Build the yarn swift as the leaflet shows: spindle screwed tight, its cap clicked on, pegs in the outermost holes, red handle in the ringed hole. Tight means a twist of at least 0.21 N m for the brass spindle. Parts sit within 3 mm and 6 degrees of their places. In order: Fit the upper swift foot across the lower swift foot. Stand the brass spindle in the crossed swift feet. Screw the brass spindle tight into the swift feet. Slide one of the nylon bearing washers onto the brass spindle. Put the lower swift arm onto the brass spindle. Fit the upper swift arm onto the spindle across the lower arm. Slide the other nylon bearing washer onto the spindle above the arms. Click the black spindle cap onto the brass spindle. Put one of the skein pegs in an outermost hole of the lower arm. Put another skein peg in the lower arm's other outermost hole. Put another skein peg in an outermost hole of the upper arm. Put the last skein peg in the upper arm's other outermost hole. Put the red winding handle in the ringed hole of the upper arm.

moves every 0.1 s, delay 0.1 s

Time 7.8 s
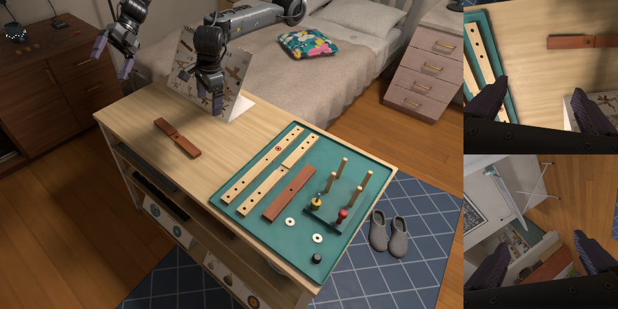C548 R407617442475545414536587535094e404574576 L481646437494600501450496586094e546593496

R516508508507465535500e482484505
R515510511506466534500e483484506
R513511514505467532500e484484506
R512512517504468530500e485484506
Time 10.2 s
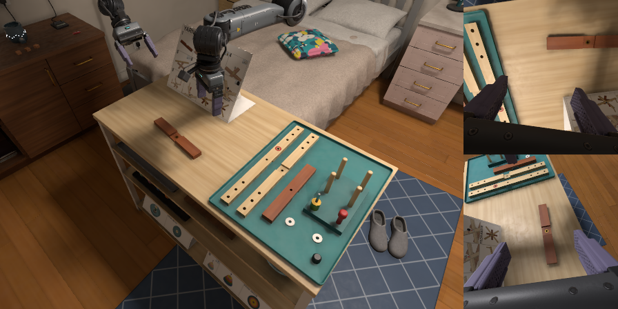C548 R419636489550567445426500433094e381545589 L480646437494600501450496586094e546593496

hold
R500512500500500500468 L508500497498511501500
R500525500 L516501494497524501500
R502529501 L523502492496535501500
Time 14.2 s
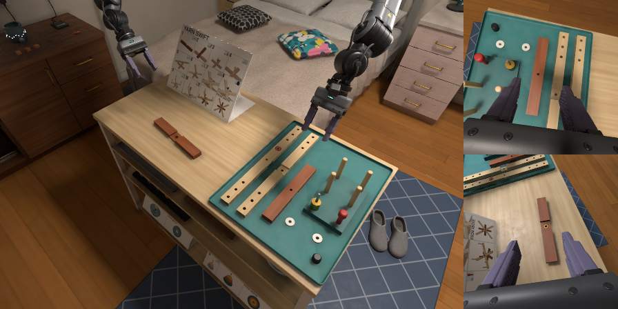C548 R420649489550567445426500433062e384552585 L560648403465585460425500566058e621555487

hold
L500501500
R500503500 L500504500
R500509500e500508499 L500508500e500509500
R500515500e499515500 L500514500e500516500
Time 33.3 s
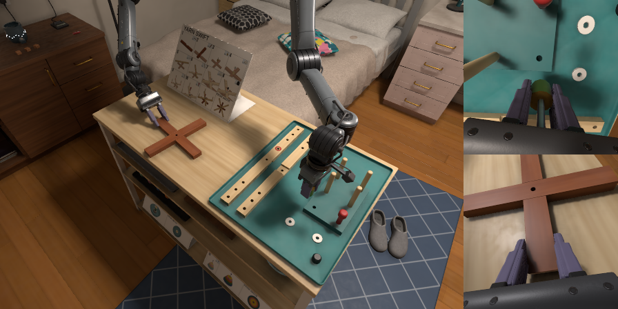C548 R426704479550567445426500433040e392603572 L557687380500600499429499429029e558625463

L458504531500470500500
L458505530500467500500
L458505530500465500500
L458505529500464500500
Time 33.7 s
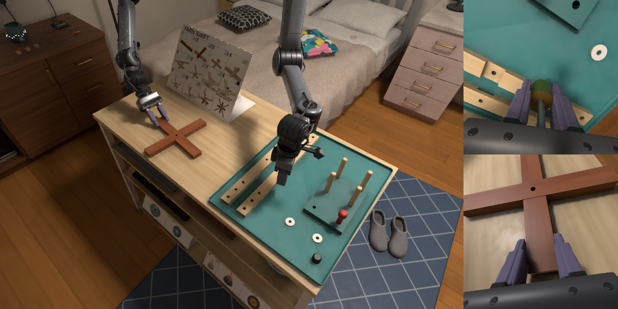C548 R426704480550567445426500433040e392603572 L538688394500600499470499404029e548632479

L458505529500463500500
L458504529500462500500
L458503528500461501500
L457503529500460501500
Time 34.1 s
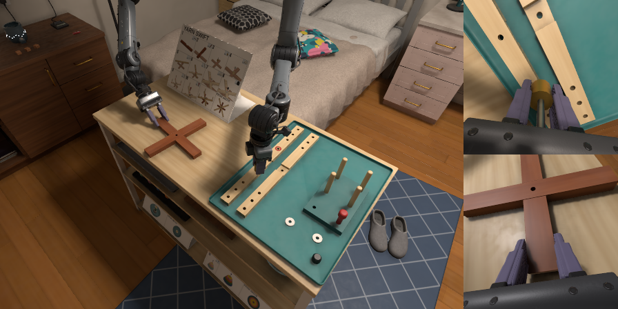C548 R426704480550567445426500433040e392603572 L519690407501600499528499404029e547634491

L458502529500460500500
L458501529500460500500
L458500528500460501500
L457499529500460501500
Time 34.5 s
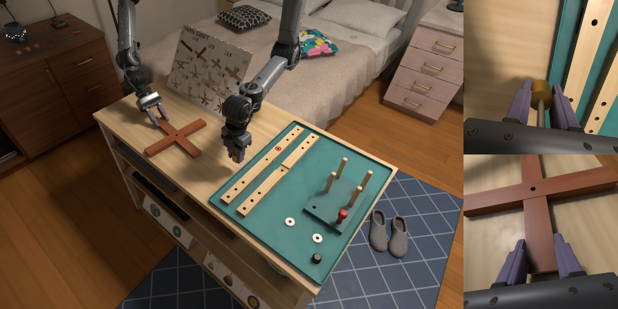C548 R426704480550567445426500433040e392603572 L501691420501600499578499438029e549635497

L457499529500460501500
L458498528500461501500
L458498528500462500500
L458498529501463500500
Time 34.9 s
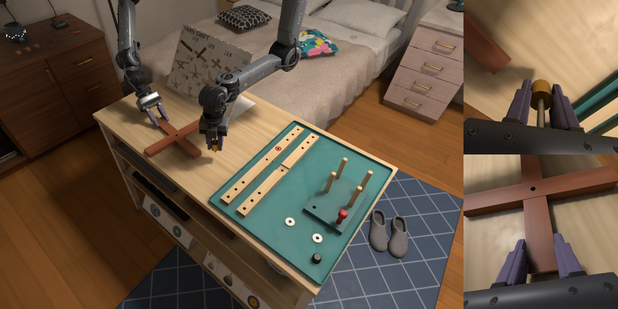C548 R426704480550567445426500433040e392603572 L482691433500600499600500494029e548635496

L457497529500464501500
L457498529500466501500
L458499529500468500500
L458500529500470500500
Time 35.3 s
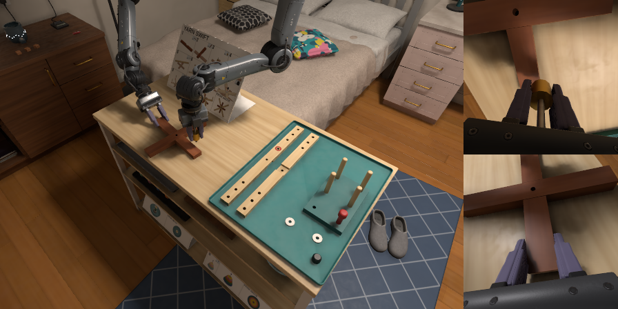C548 R426704480550567445426500433040e392603572 L463691446500600500589500546029e540633492

L459502527500473500500
L467503522500480500500
L477503516500487501500
L488502509500493501500
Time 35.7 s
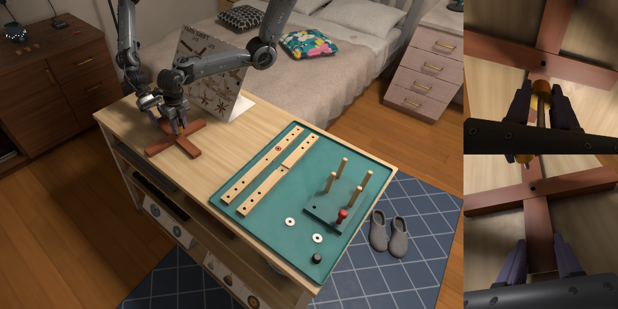C548 R426704480550567445426500433040e392603572 L447692457500600499567500575029e526630492

hold
hold
hold
hold
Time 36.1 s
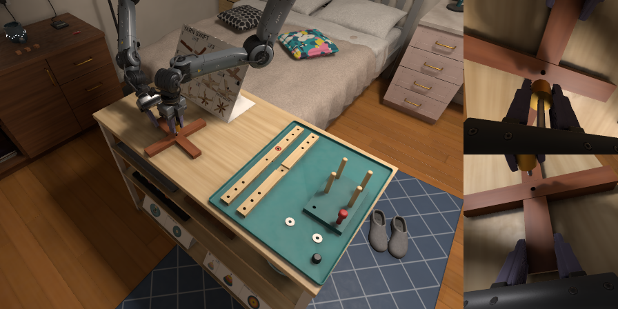C548 R426704480550567445426500433040e392603572 L445692459500600500564500577029e523630494

hold
Le504502499
hold
Le507502499
hold
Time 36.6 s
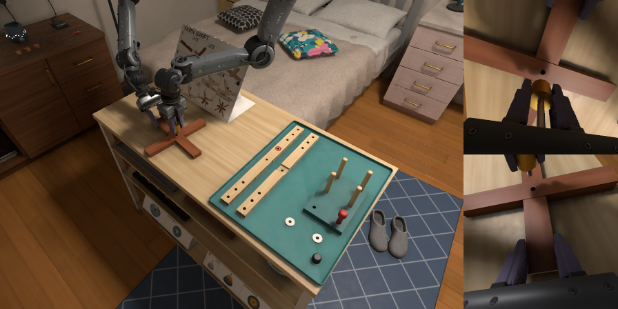C548 R426704480550567445426500433040e392603572 L445692459500600500564500577029e524630493

L498504502e504501501
L494510507501500500500e499500504
L494512507
L496508503
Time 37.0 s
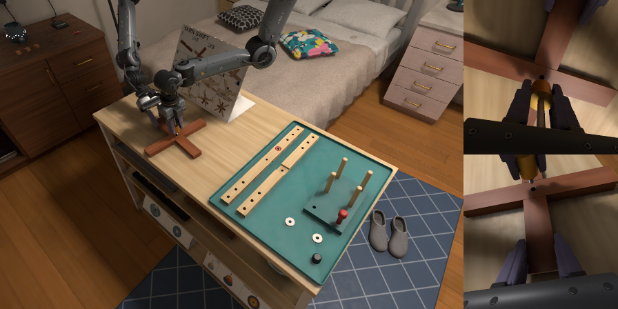C548 R426704480550567445426500433040e392603572 L443695460500600500564500577029e525630494

L500506500
L501506500
L500507500
L499508500
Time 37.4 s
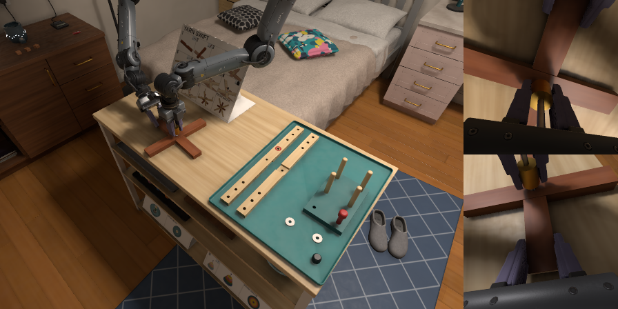C548 R426704480550567445426500433040e392603572 L443699461500600500564500577029e524630495

L500506500
L500503500
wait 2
L500502500500522500500
L500502499500545500500
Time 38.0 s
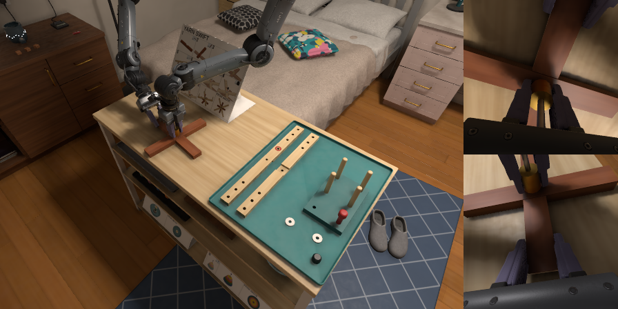C548 R426704480550567445426500433040e392603572 L443700461500600500564500577029e523630495

L500502499500553500500
L500502500500553500500
L500502500500553500500
L500502500500553500500
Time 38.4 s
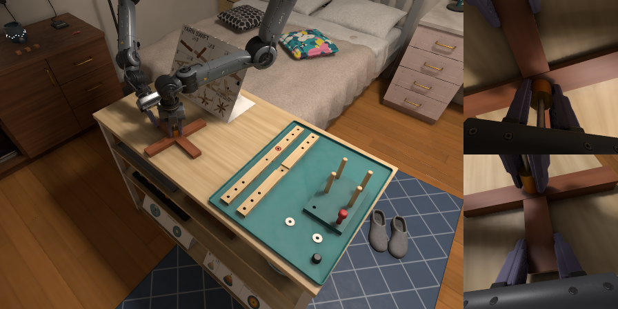C548 R426704480550567445426500433040e392603572 L443700461500600500599500515029e526630493

L500502500500553500500
L500502500500553500500
L500502500500553500500
L500502500500553500500e496496484
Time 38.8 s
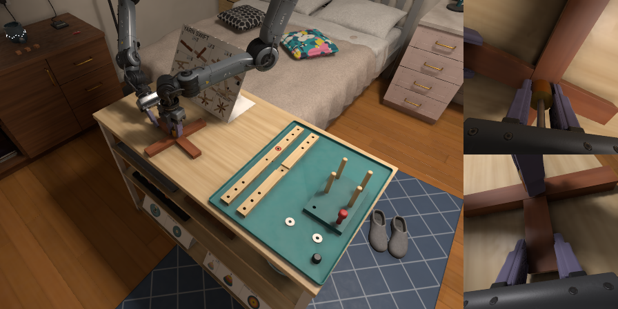C548 R426704480550567445426500433040e392603572 L443700461500600500579500439029e527630489

L500502500500554500500
L500502501500554500500
L500502501500553500500
L500502501500553500500
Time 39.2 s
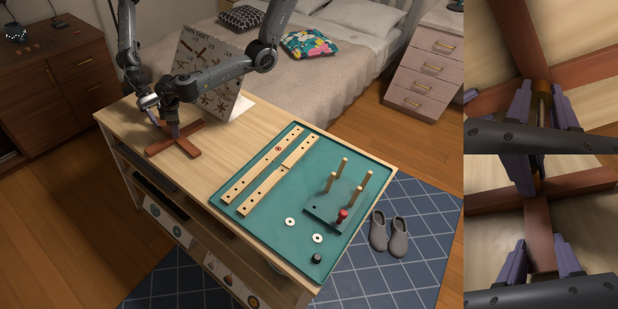C548 R426704480550567445426500433040e392603572 L442700461500600500511500401029e525628483

L500502501500553500500
L500502501500553500500
L500502501500553500500
L500502501500553500500
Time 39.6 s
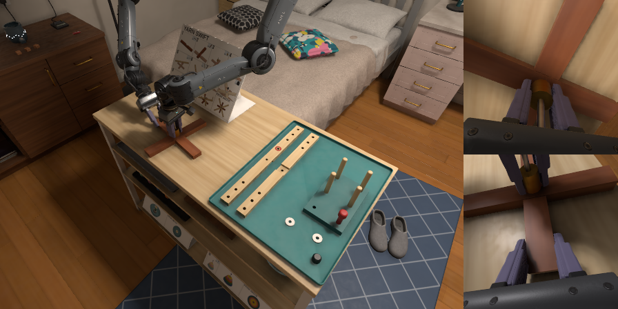C548 R426704480550567445426500433040e392603572 L442700461500600500436500423029e522625474

L501502501500553500500
L501502501500553500500
L501502501500553500500
L501502501500553500500
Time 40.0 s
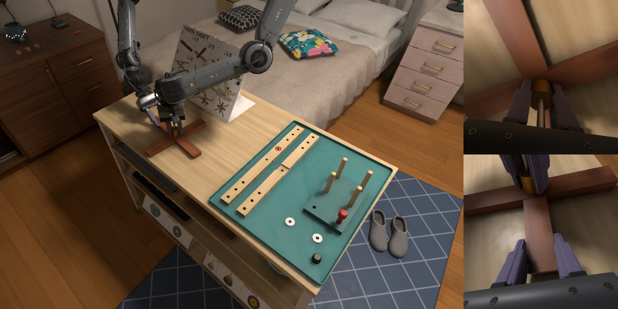C548 R426704480550567445426500433040e392603572 L442700461500600500400500493029e518619464

L501502500500554500500
L501502500500553500500
L501502500500553500500
L501502500500549500500
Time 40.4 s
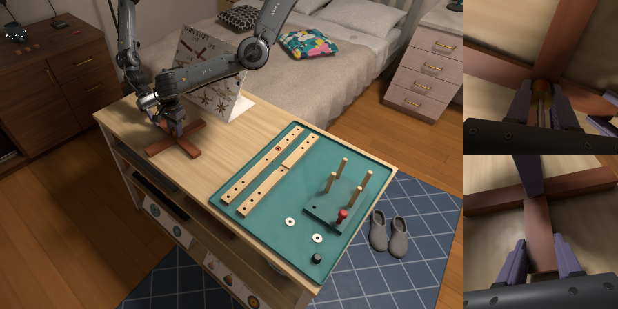C548 R426704480550567445426500433040e392603572 L443701461500600500426500567029e515613457

L501502500500531500500
hold
L501502500500502500500
hold
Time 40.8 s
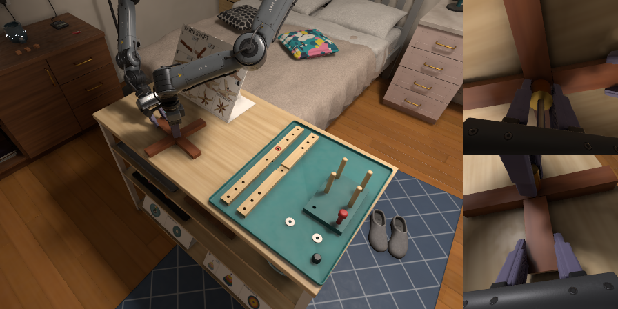C548 R426704480550567445426500433040e392603572 L443701461500600500465500594029e514609454

L501502500500500500510
hold
hold
hold
hold
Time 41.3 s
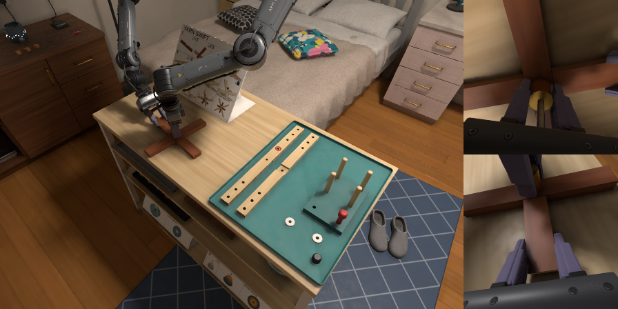C548 R426704480550567445426500433040e392603572 L443701461500600500465500594038e514609454

hold
L500500500500496500500
L500500500500478500500e504508507
L500500500500458500500
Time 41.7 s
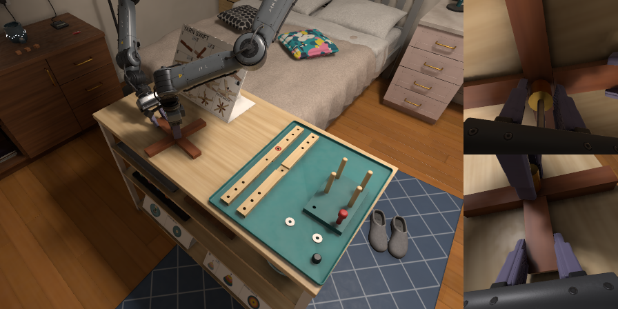C548 R426704480550567445426500433040e392603572 L443701461500600500459500591039e514610454

L501501500500449500500
L500500500500448500500
L500500500500448500500
L499500500499448499500
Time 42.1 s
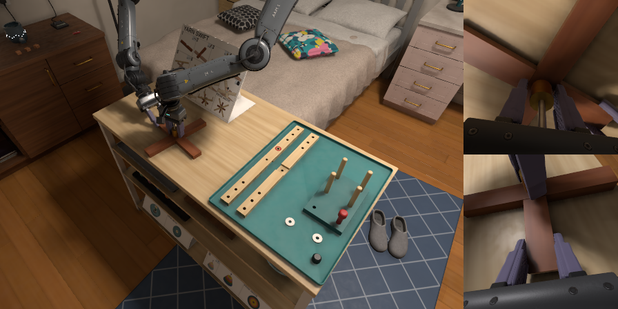C548 R426704480550567445426500433040e392603572 L443701461500600501407499537039e517615459

L500500500499448499500e506514519
L500500500500447500500
L501501500500448500500
L499500500499448500500
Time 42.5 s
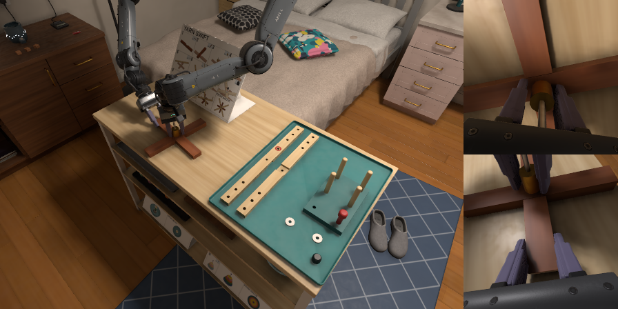C548 R426704480550567445426500433040e392603572 L443701461500600500409500458039e519621467

L499500500499448500500
L500500500500448500500
L500500500500448500500
L500500500499448500500
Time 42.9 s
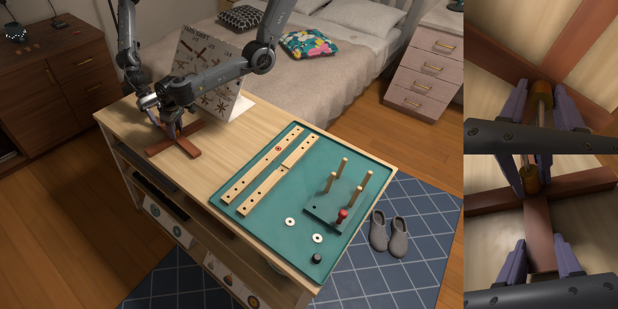C548 R426704480550567445426500433040e392603572 L443701461500600501468501405039e522626476

L500499500499448500500
L500499500499448500500
L499500500499448500500
L499500500500449500500
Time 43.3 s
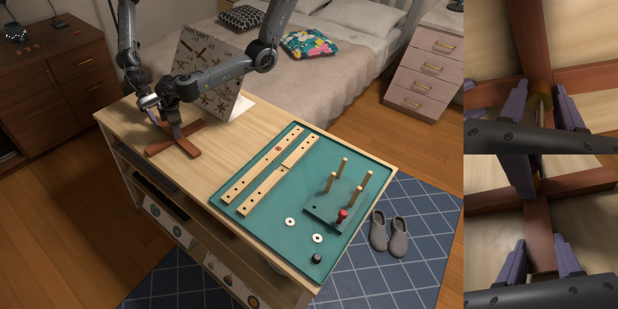C548 R426704480550567445426500433040e392603572 L443701461501600500546500411039e525629484

L500500500500449501500
L500500500499448500500
L500500500499448500500
L499499500499448500500
